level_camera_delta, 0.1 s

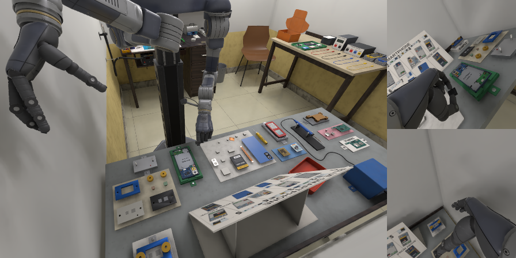R -217 183 262, 54 82 -21, -55 15 -82, 96, tips 15 -12 123, 21 106 124, 4 106 125, -13 107 122, -28 104 102. L 27 599 549, -8 96 -27, 2 28 96, 7, tips 18 -31 106, 18 -61 108, 6 -44 64, -10 -42 58, -21 -41 52. Base. Camera 654, 0 68 73, 100 -1 0

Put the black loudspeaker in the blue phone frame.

R500500500 L472506495515489507496t499498498i501504498m500500500r500500500l500500500
